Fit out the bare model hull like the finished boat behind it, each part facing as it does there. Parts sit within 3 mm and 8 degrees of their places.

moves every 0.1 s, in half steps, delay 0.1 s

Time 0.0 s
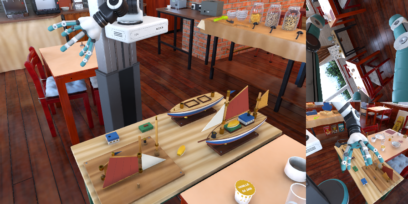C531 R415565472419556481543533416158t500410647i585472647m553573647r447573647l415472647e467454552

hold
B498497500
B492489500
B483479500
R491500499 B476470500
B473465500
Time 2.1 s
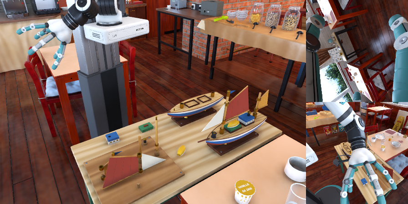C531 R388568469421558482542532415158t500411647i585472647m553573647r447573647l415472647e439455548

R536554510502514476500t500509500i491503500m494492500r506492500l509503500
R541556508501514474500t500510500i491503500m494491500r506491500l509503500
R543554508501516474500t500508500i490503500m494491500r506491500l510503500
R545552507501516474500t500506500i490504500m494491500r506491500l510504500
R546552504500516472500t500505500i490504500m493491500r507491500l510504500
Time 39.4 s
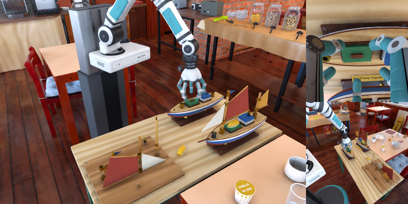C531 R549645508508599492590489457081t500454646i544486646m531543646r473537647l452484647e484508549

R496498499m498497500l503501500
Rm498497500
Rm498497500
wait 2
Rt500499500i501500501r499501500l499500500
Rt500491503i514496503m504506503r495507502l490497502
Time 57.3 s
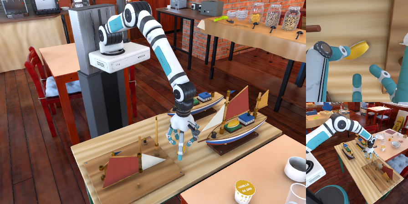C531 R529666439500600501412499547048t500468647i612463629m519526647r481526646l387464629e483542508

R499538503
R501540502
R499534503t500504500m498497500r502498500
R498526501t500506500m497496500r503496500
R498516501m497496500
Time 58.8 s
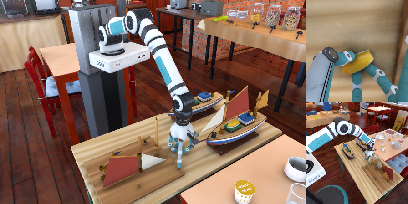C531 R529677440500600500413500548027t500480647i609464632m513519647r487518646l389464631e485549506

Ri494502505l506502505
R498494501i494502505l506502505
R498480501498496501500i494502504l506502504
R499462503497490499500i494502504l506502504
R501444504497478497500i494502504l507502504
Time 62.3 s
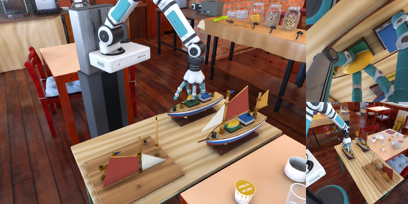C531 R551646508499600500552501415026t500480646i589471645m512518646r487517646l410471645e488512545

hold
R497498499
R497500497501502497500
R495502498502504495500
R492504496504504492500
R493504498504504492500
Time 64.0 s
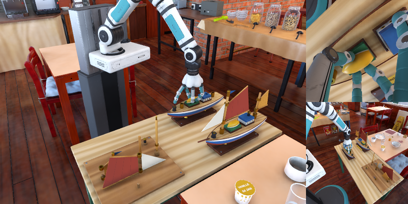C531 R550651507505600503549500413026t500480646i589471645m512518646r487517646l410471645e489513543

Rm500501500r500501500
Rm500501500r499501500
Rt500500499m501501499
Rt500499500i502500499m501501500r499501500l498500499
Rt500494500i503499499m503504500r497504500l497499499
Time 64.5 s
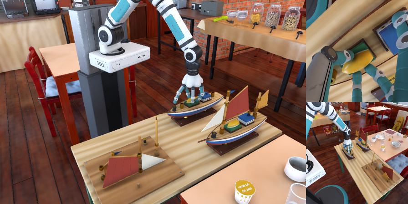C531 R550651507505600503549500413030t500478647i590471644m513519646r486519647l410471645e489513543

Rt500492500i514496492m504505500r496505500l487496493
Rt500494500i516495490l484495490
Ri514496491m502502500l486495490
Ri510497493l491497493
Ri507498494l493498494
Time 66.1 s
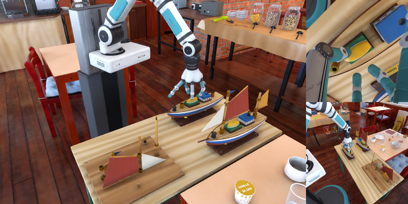C531 R549642505508600501546497411043t500470647i611464631m517524646r483524647l387464629e483509545

R445448424479522482500t500505500m498496500r503496500
R441454419479522482500t500505500m497495500r503496500
R441460415482520485500t500505500m497495500r503496500
R441464413488520490500t500502499m498498499r501498499
R441466413492522495500t500505498i500500499m496496498r503496498l503501502
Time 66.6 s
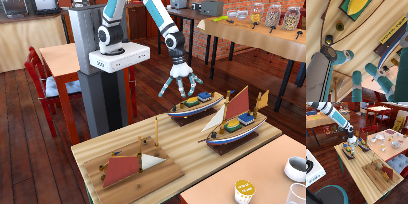C531 R535629484521596481527476407030t500478647i611464631m514518647r486519647l387464629e468500548

R441468413495522498500t500501500i502499498m499499500r500499500l500499500
R439470414498520501500t500503499i501500499m498497499r502498499l500500501
R440472411499520503500t500505498i499500500m497496498r503496498l503501503
R439474409499522504500t500499501i503499497m500500501r500500501l500501500
R439476409499522503500t500499500i503499497m500500501r500501500l499500499
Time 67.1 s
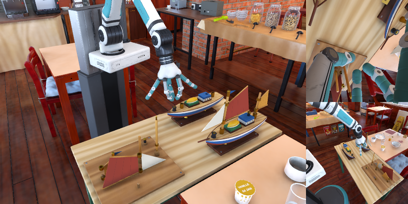C531 R519621460519595474508472404020t500482645i609464633m510514645r489515645l389464630e462500543

R440480411498520501500t500497502i504499497m502503502r499502502l497499498
R441484415497520499500i504499496
R447492426499518498500m501501500l497499497
R460500444499514498500
R475506467499508498500l498499498
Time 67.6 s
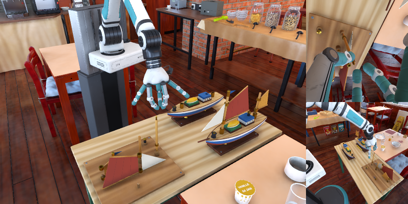C531 R504617437513595471490472404024t500480647i612464630m512516647r488517647l389464631e459504534

R489502487
hold
hold
hold
hold
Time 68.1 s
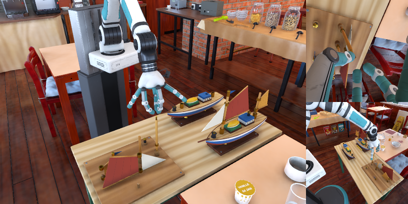C531 R501617432513595470486472405024t500480647i613463629m512516647r488517647l387463629e458505531

hold
R501498502
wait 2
R499498503
hold
R499502503
R499516503
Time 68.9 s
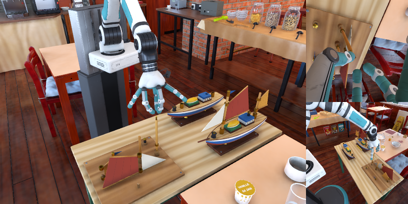C531 R501617432513595470486472405024t500480647i613463629m512516647r488517647l387463629e458505531

R497532503
R497540503500502500500
R499542503
R499540503
R498536501t500502500m499499500r501498500
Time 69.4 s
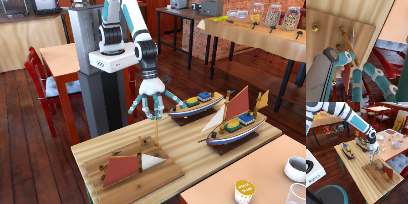C531 R501626432513595470485472405024t500480647i613463629m512516647r488517647l387463629e460508528

R498530501t500505500m497496500r503495500
R499522503t500505500
R499512503t500506500m497496500r504495500
Rt500506500m497496500r504495500
Rt500506500m497496500r504495500
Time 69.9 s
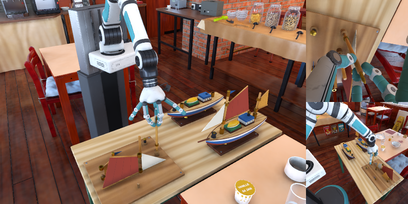C531 R501634433513595470485472405014t500486647i613463629m509512647r491512647l387463629e461511524

Rt500506500m497495500r504494499
Rt500505497i499500501m497496497r503495496
Rt500512491i496501504m493491492r508489491l504501504
Rt500519486i494502505m489485488r512484487l506502505
Rt500521485i494502505m488485488r512483487l506502505
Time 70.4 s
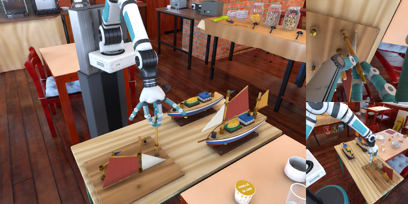C531 R501633433513595470485472405007t500489648i613463629m508510647r493509648l387463629e461511524

R498494501i494502505l506502505
R498482501i494502505l506502505
R498466501t500519487i494502505l506502505
R499458503i494502504l506502504
R499456504500498500500i494502504l505502503
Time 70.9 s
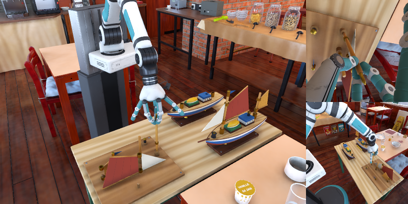C531 R501631432513595470485472405005t500491646i604466637m507509646r494509647l396466637e461509526

R505452515498494501500i495502503r512484487l504501502
R514448531499490503500i494502503l505502503
R526448554501486504500l506502503
R536452574504484505500i495502502
R544458584503482503500i495502502l504501502
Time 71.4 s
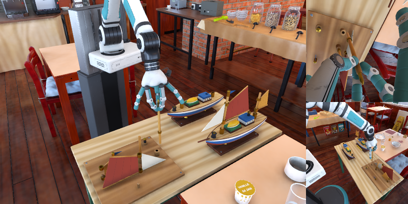C531 R504617439513595471493472404004t500491646i594470643m507509646r494509647l405469643e459503535

R546464590505482502500l504501502
R544470592508482504500
R544474592508480504500
R546476592507480502500
R546480592509482501500
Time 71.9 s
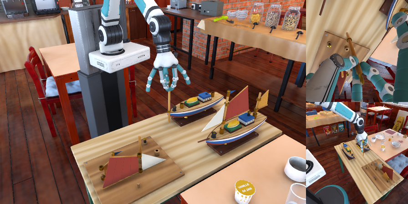C531 R517608463514596478510476403004t500491646i589471645m507509646r494509647l411471645e457497550

R545484594509482501500
R546486592506480500500
R544490591504482501500
R542496585503484501500
R531504567500486500500
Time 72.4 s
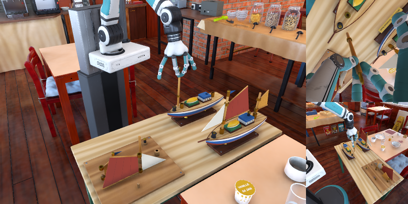C531 R530604488516598485527481406004t500491646i589471645m507509646r494509647l411471645e456494559

R521510546500490500500
R508508523
R502502506502498499500
R497498499
hold
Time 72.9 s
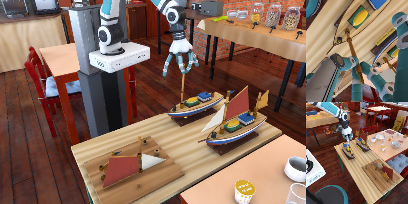C531 R536606499516598487534482408004t500491646i589471645m507509646r494509647l411471645e456494562

hold
hold
R496498499
R495498498
hold
hold
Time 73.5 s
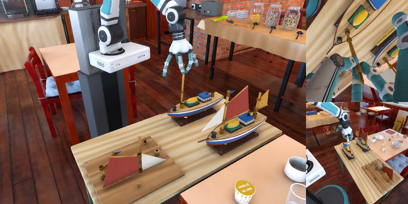C531 R536606499517598487535482408004t500491646i589471645m507509646r494509647l411471645e456494562

hold
R496500501
R494504502497500497500
R494508502
R496508501
R497510499
R497510499m488487489r512483487
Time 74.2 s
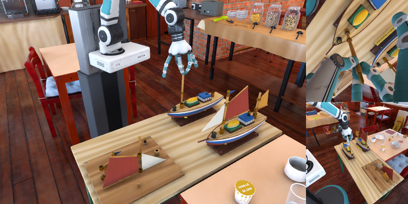C531 R535608499518597486534480408004t500491646i589471645m507509646r494509647l411471645e456494562

R496510501
R496510501
R496510499
R497508499
R498508501
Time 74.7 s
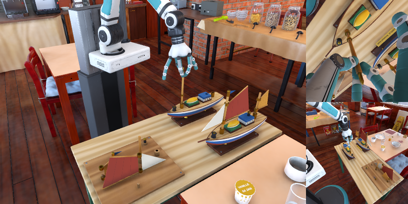C531 R535611499518597486534480408004t500491646i589471645m506509646r494508647l411471645e457494561

R498508501
R496510499
R496510499
R498510501
R498510501
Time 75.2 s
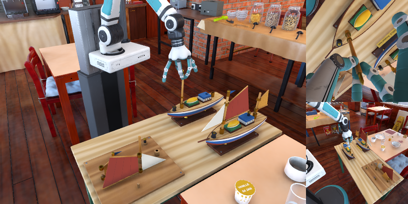C531 R535614499518597486534480408004t500491646i589471645m506509646r494508647l411471645e459495560

hold
R496502499
hold
hold
hold
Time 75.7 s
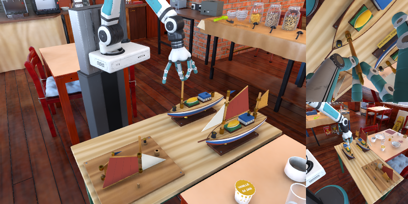C531 R535616499518597486534480408005t500491646i589471645m506509646r494509647l411471645e459495559

Rt500510494m494493495r506491494
Rt500499500m500499500r500499500
Rm500501500r500501500
Rm500501500r500501500
Rt500500499m500501499r500501499
Rt500499499i502499499m501501499r499501499l498500499
Rt500495499i503499499m503504499r497504499l497499499
Rt500491500i511496494m505507500r495507499l487496493
Ri513496492m504505501r496506500l486495491
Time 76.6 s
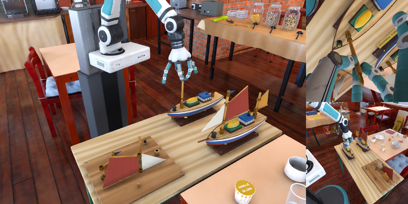C531 R535616499518597486534480408010t500488646i590471644m508511646r492511647l410471645e459495559

Rt500496501i513496492m502503501r498503501l488496492
Ri511496492l490497492
Ri508497494l491497492
Ri507497494l493498494
hold
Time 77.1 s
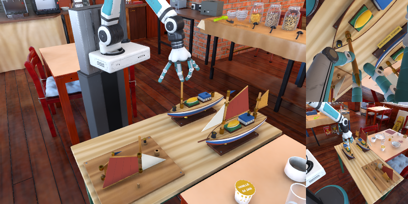C531 R535616499518597486534480408024t500480646i608465633m512516646r488516647l392465633e459495559

Ri503499497
hold
R498496501
R498482501
R496462501
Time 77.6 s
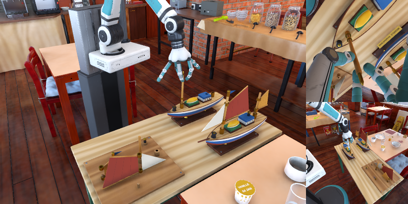C531 R535616499518597486534480408024t500480646i612463629m512516646r488516647l387464629e459495559

R496448499
R496444499
R489452500
R476462498499500498500t500499500
R453478494m501501500r499501499
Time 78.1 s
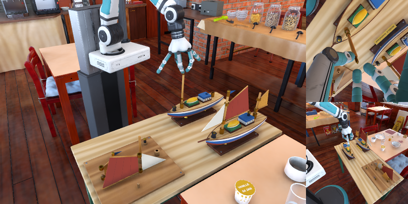C531 R535604499518597485534480408024t500480646i612463629m512516646r488516647l387464629e454493564

R429494486497500499500
R414514474496500499500t500499500r499501500
R410530463494502500500
R413542453492502501500
R421550446491502503500
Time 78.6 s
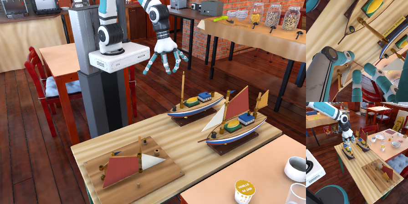C531 R516605494519597482534477409027t500479646i612463629m513517646r487517647l387464629e445491569

R429556441489502504500
R439560437491502503500
R446564433493502505500
R451568429496500506500
R459570428500500506500
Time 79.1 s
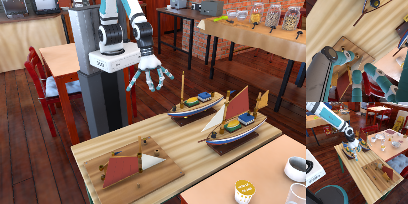C531 R499618479517595475533471410027t500478646i612463629m513517646r487517647l387464629e449493559

R466574429505502507500
R473578431507502508500
R478580434512500509500
R482584439514500510500
R487590447514500510500
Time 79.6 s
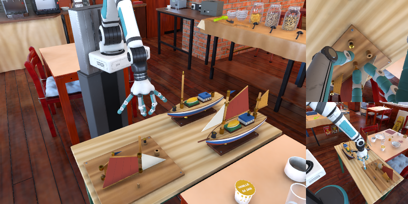C531 R489641459510598481535479409027t500478646i612463629m513517646r487517647l387464629e457504533

R493584464511500507500
R495570481508500504500
R495544493
R498516501
hold
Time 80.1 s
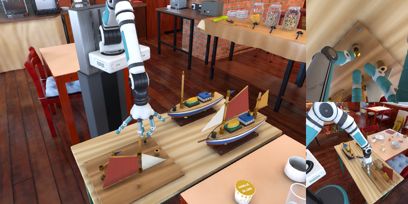C531 R487661450504599491536490407027t500478646i612463629m513517646r487517647l387464629e462519515

hold
hold
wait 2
R501498502
hold
hold
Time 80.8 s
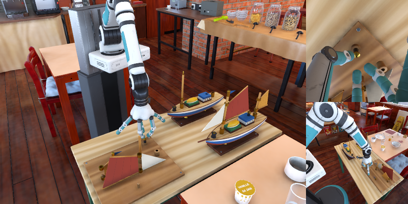C531 R487661450505599490535489407027t500478646i612463629m513517646r487517647l387464629e462519515

R500514500501502502500
R500530500
R500534500
R498528501t500502500m499499500r501498500
R498524501t500505500m497496500r503496500
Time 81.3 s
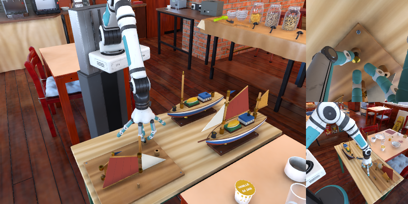C531 R488666450504600491535490407027t500478646i612463629m513517646r487517647l387464629e463522512

R498520501r503496500
Rt500505500m497496500r503495500
Rt500505500m497496500r503495500
R499498503t500505500m497496500r504495500
Rt500505500m497496500r504495499
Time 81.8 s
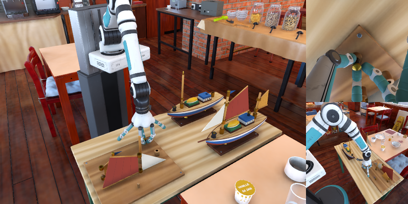C531 R487671450504599491535490407015t500485647i612463629m509513647r491512647l387464629e464525510

Rt500505500m497496500r504495499
Rt500503498m498497498r503497498
Rt500509494i498501502m495493494r506492494l504501503
Rt500515489i496502504m492488490r509488490l506502505
R498496501t500517489i494502505m491488491r509487490l506502505
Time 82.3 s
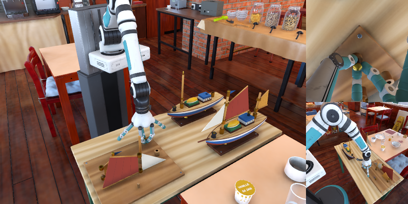C531 R487671450504600491535490407008t500488647i612463629m507510647r493509647l388464630e464525510

R500482500i494502505l506502505
R500464500498498501500i494502505l506502505
R499442503498496501500i494502505l506502504
R501426508498492501500i494502504l506502504
R504410516496488499500i494502504l507502504
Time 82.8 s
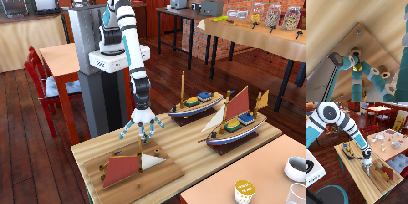C531 R488666450503599490536489407006t500489646i605466636m507509646r494509646l397467637e463520514

R506400523493486498500i493502504l507502504
R512398532493484498500i493502504l507502504
R516400539493484498500i493502504l507502504
R521406546493486498500i494502503
R526410552492486496500
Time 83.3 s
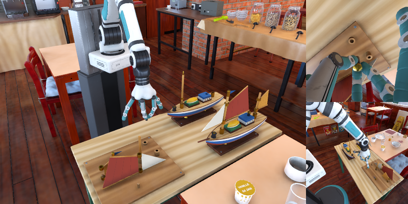C531 R490638457506599484548483414006t500489646i594469642m507509646r494509646l408470644e458504533

R531414557492486496500
R537420561492484496500i498501501
R542426563494484496500
R547432566497486497500
R552438566499486496500
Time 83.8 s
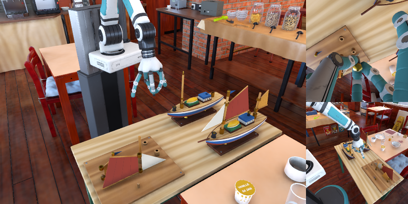C531 R500615472512597478559475423006t500489646i590471645m507509646r494509646l410471645e451494556

R557444569501484496500
R561450569503484497500
R567456567503484497500
R573462565504484499500
R578468563504484501500
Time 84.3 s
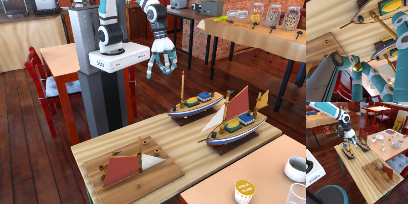C531 R515602489517596479567474431006t500489646i589471645m507509646r494509646l410471645e445491569

R581478560506484500500
R585486558507484502500
R588494555508484504500
R589504553508484505500
R589516546507486506500r507487491
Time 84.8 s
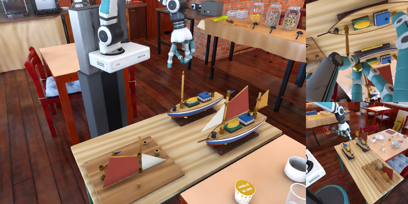C531 R540596507517598487578478442006t500489646i589471645m507509646r494509646l410471645e452492567

R590526542507486508500
R586540537507484508500
R581554530505484509500
R568572522503486508500
R552584515503486508500
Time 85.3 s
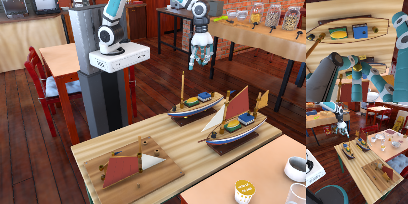C531 R564605518510599495587489452006t500489646i589471645m507509646r494508646l410471645e474499560

R531590508504486505500
R512590504503488501500
R500584500500494500500
R498576501
R498568501
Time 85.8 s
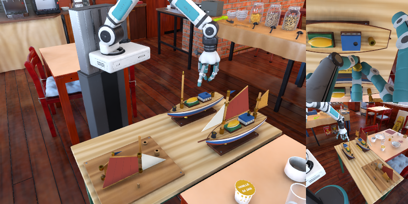C531 R572629520505600497592494462006t500489646i589471645m507509646r494508646l410471645e490510554

R496556499
R496532499
hold
hold
hold
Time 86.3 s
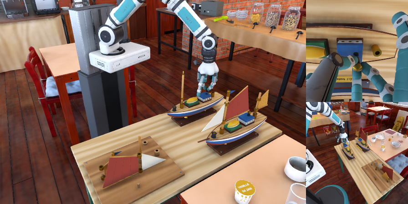C531 R573642520505600497592494462006t500489646i589471645m507509646r494508646l410471645e495515552

hold
Rm493488492
R496498499
hold
hold
R497498499
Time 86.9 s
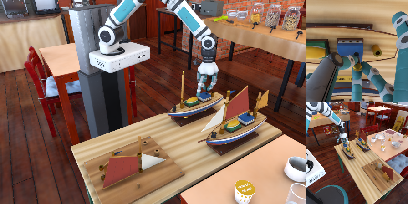C531 R572641520505600497592494462006t500489646i589471645m507509646r494508646l410471645e495515552

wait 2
R497498499502500499500
R497502499506500498500
R497506497508500497500
R497508497
R497508499502500499500
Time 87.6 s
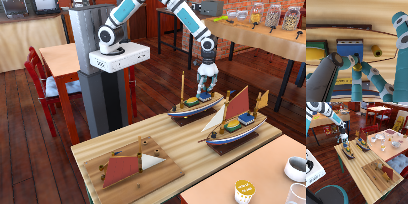C531 R572643520507600501592494461006t500489646i589471645m507509646r494508646l410471645e495515551

R498508501502500499500
R498508501
R498508501
R498508501
R498508501
